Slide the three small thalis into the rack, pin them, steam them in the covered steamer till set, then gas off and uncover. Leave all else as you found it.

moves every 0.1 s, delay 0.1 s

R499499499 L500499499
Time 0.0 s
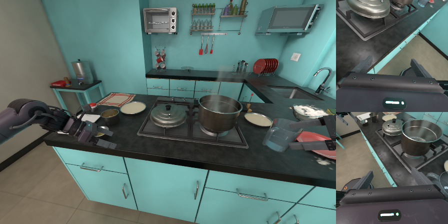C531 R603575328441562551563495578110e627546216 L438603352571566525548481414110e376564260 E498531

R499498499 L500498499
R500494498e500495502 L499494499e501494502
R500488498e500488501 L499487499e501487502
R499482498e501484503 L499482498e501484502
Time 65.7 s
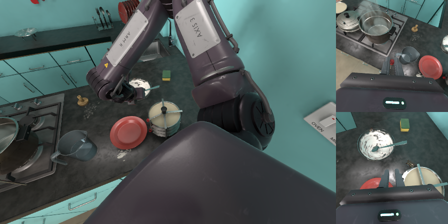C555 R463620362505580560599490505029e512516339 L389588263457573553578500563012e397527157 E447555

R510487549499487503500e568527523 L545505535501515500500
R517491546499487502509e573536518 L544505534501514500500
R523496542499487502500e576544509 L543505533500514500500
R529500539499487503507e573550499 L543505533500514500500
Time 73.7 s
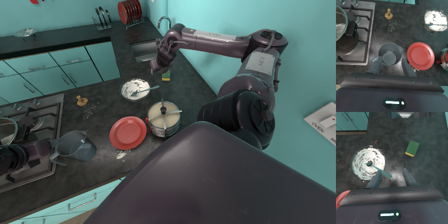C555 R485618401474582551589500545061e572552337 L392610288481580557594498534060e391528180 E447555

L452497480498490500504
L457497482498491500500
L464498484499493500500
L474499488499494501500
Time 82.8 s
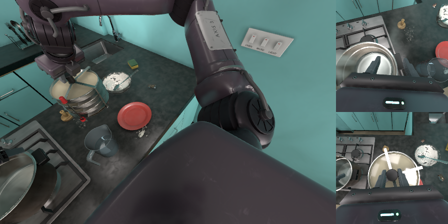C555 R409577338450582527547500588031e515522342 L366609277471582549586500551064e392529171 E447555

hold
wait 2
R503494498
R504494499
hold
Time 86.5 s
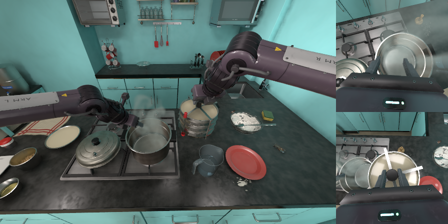C539 R534583362491582556599500515031e599529280 L459616361522582553592500462064e389536276 E500539

B500560501
B500559501
B501557500
B501553500
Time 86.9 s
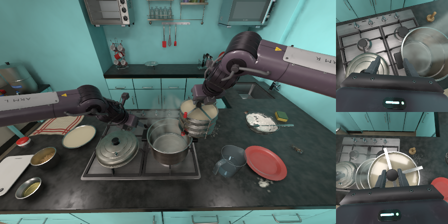C539 R534583362491582556599500515031e601529280 L459616361522582553592500462064e390536276 E500539

B500548501
B500543501
B500538500
B500531500
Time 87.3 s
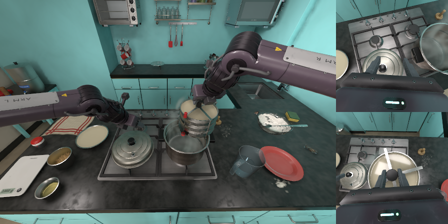C539 R534583362491582556599500515031e603529280 L460616361522582553592500462064e393536276 E500539

B500524501
B501516501
R503495497501500500500 B500508500
hold
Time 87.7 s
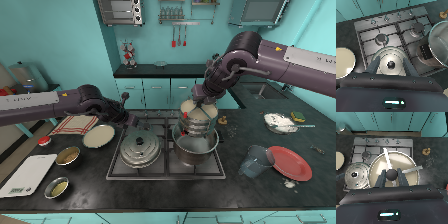C539 R535583363491582556599500515031e602529280 L460616361522582553592499462064e392536277 E500539

hold
hold
hold
hold
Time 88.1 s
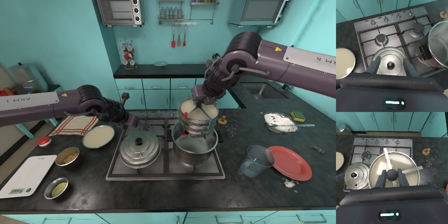C539 R534583362491582557599500515031e599529280 L459616361522582553592500462064e389536276 E500539

hold
hold
hold
hold
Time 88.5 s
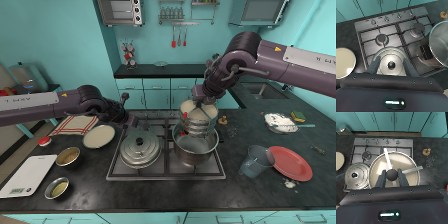C539 R534583362491582557599500515031e600529280 L459616361522582553592500462064e390536276 E500539

R502502495
R503509494
R504518494
R503523495
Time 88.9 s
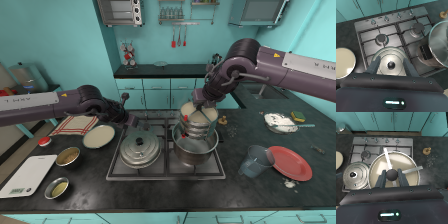C539 R535588362491582557599500515031e601530280 L459616361522582553592500462064e390536276 E500539

R502528495500501500500
R501528496 L500500498
R500529497 L499506498
R500530496e498512506 L499515497
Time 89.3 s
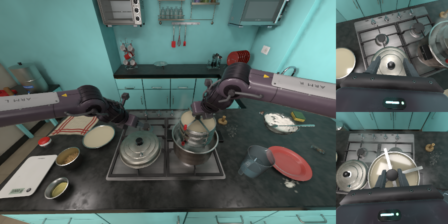C539 R535604361492582557599500514031e603538282 L459617361522582553592500462064e390536277 E500539

R499529496e497511506 L500525496
R499527497e497512506 L500533496
R500523497e497511506 L500539496e503523510
R500518496e497509505 L500541496e503528510
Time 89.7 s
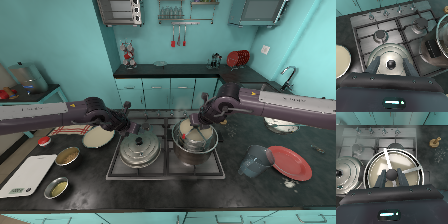C539 R535619361492582557599500514031e603544283 L459632361522582553592500462064e390543280 E500539

R500511496e497507504 L499537496
R500507496e497506504 L500529497
R500503497e497502503 L500521498
R500503497 L500515497
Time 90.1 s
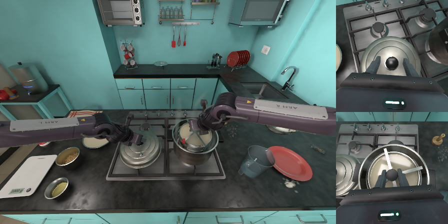C539 R535624361492582557599500514031e603546284 L459645360522582553592500462064e391549282 E500539

L499507498
R501498497
hold
R501502498500500500525 L500499498500500500460
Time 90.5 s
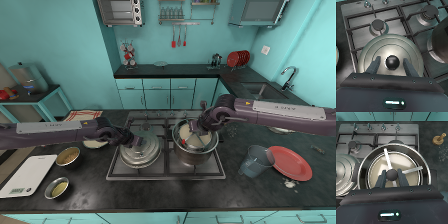C539 R535625361492582557599500514031e603546284 L459648360522582553592500462064e392551283 E500539

L501499498500500500460
L501499499500500500460
L500499500500500500460
L500499499500500500460
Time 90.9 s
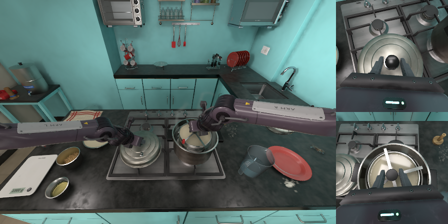C539 R536626362492582557599500514046e603547285 L459648361522582553592500462040e392552284 E500539

L500499499500500500490
R500499498 L500499499501500500490
L500499499501500500490
R500498498 L500498499500500501500
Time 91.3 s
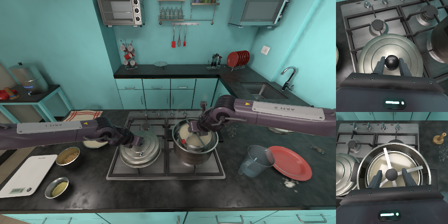C539 R536626362492582557599500514056e603547285 L459648361522582553592500462038e392552283 E500539

R500493497 L500491499
R501486495 L500482499
R502478492 L501470499
R503472489 L500462498
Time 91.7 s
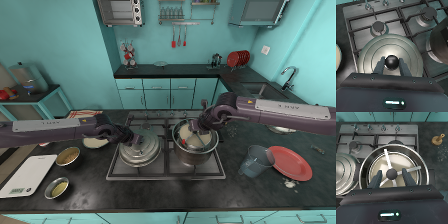C539 R536621360492582557599500514056e604544283 L459641360521582553592500462038e391549281 E500539

R512472482500501500500 L501456498
R522477474500502500500 L501454498
R530484469500504500500 L501454499e499482494
R535491466499504500500 L501454499e500481494
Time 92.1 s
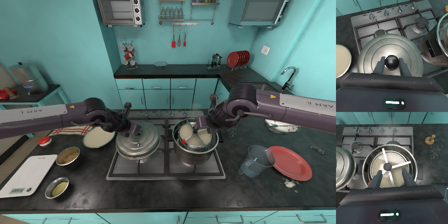C539 R544611350493582558599500511056e613542274 L459622360522582553592500462038e389541278 E500539

R536493466500504500500 L501454500e500483494
R536494466500504500500 L502454499e503484496
R534494467500504500500 L510456499e508482501
R531494469500504499500 L521461499e515482508
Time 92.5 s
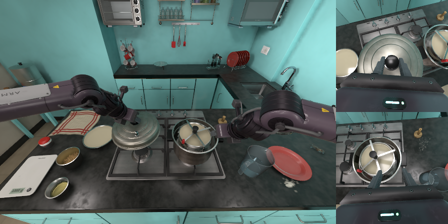C539 R558608337496582558600501506056e622545260 L460605360521582553593500462038e389535276 E500539

R527495473499503499500 L537474500e525484517
R523496479499503500500 L549488500e534487524
R517497485 L554496500e539490526
R511498489500501500500 L555498500e542493525
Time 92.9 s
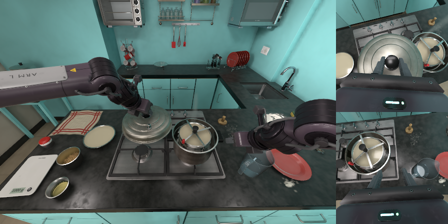C539 R570606326499582558600500501056e629552242 L481596361521582553593501462038e403527285 E500539

R504498493 L554498499e544495523
L553498498e546496520
L552498498e547498516
L552498498e549500513
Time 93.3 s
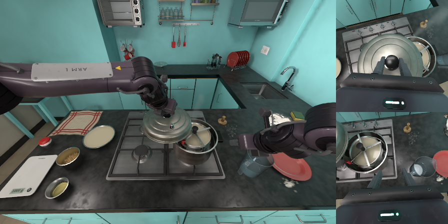C539 R571606324499582557600500501056e629552240 L505596361521582553593501462038e424525294 E500539

R499499499 L552498498e549502510
L550498498e549503507
L544498499e544505504
L535497499e536504501
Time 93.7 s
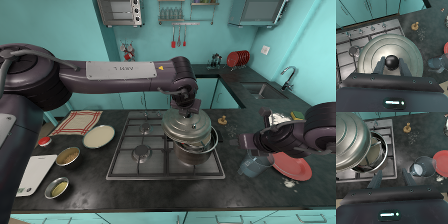C539 R571606325499582557600500501056e628552240 L527596361521582553593501462038e444526297 E500539

L524498498e527503499
L515498498
L507497498
hold
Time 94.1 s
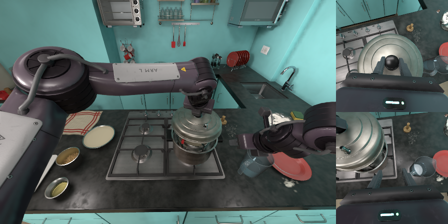C539 R570606325499582557600500501056e628552240 L536596361521582553592501462038e452527296 E500539

L498498499
hold
hold
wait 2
R498499499
